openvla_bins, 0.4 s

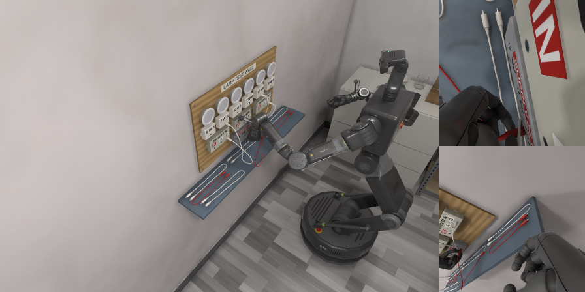R 732 -266 1917, -68 56 -47, -65 -19 73, 9, tips 17 30 106, 18 64 107, 6 44 74, -10 41 66, -22 39 60. L 193 -82 1808, 8 -18 98, 25 -95 -20, 0, tips 15 -35 106, 18 -54 110, 7 -45 63, -11 -44 56, -22 -42 51. Base. Camera 2149, -5 -73 -68

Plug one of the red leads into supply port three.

127 128 129 128 128 128 24 128 128 128 128 128 128 128 128 128 128 128 128 128 128 128 132 132 126 128 128 128 0 128 128 128 128 128 128 128 128 128 128 128 128 128 128 128 128 128 128
